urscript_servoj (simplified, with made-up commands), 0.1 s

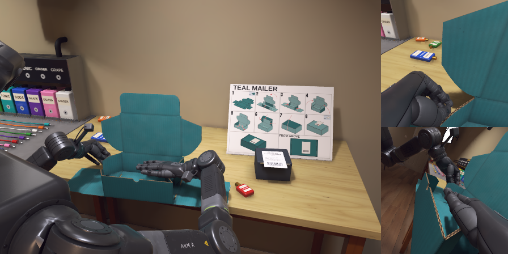R joints 58 13 -47 63 105 -75 -59, 501 48 15, -24 44 -87, 2 89 45, 27, tips 56 103 74, 26 141 100, 5 150 106, -17 145 97, -40 123 85. L joints 17 37 -10 127 11 -82 87, 507 286 57, 52 -36 -77, -64 -76 -8, 0, tips 14 -44 123, 22 -51 126, 4 -51 125, -12 -51 122, -27 -53 109. Torso joints 262. Base. Camera -130 -514 608, 76 51 -40, 55 -84 -2
right: servoj([1.0162, 0.2282, -0.8239, 1.1044, 1.8317, -1.3036, -1.0226])
right: rq_move(183)
right: set_thumb([0.056, 0.103, 0.074])
right: set_index([0.026, 0.141, 0.100])
right: set_middle([0.005, 0.150, 0.106])
right: set_ring([-0.017, 0.145, 0.097])
right: set_little([-0.040, 0.123, 0.085])
left: servoj([0.3053, 0.6407, -0.1675, 2.2140, 0.1963, -1.4343, 1.5159])
left: rq_move(255)
left: set_thumb([0.014, -0.044, 0.123])
left: set_index([0.022, -0.051, 0.126])
left: set_middle([0.004, -0.051, 0.125])
left: set_ring([-0.012, -0.051, 0.122])
left: set_little([-0.027, -0.053, 0.109])
set_torso([0.262])
set_base([0.000, 0.000, 0.0000])

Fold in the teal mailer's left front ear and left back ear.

right: servoj([1.0063, 0.2265, -0.8209, 1.0974, 1.8372, -1.3034, -1.0304])
right: rq_move(180)
right: set_thumb([0.060, 0.102, 0.074])
right: set_index([0.027, 0.143, 0.097])
right: set_middle([0.005, 0.153, 0.102])
left: servoj([0.3289, 0.5969, -0.2187, 2.2679, 0.1036, -1.5703, 1.5613])
left: set_thumb([0.014, -0.040, 0.123])
left: set_index([0.022, -0.054, 0.126])
left: set_middle([0.003, -0.054, 0.125])
left: set_ring([-0.012, -0.054, 0.122])
left: set_little([-0.027, -0.056, 0.109])
set_base([0.000, 0.000, -0.0003])
